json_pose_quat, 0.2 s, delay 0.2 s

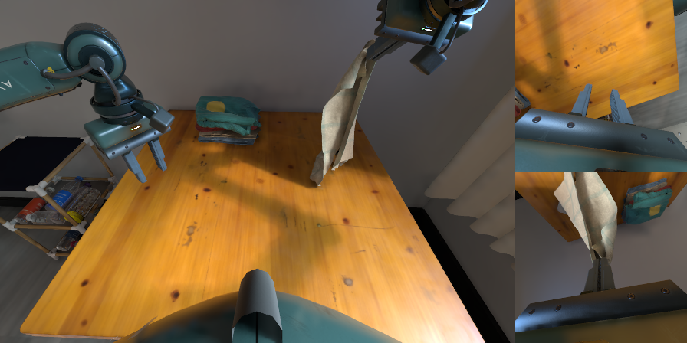R 547 -219 1096, 74 13 -66, -3 99 16, 2. L 419 211 919, 0 1 -100, -77 64 0, 34. Base. Head 0 44. Camera 111 0 1211, 72 0 -69, 0 -100 0
{"right": {"position": [0.547, -0.219, 1.096], "rotation": [0.403, 0.020, 0.911, 0.081], "gripper": 0.002}, "left": {"position": [0.419, 0.211, 0.919], "rotation": [0.001, -0.423, 0.906, 0.003], "gripper": 0.034}, "base": [0.000, 0.000, 0.000], "head": [-0.002, 0.768]}

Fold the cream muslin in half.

{"right": {"position": [0.517, -0.192, 1.169], "rotation": [0.456, 0.018, 0.882, 0.122], "gripper": 0.003}, "head": [0.001, 0.768]}
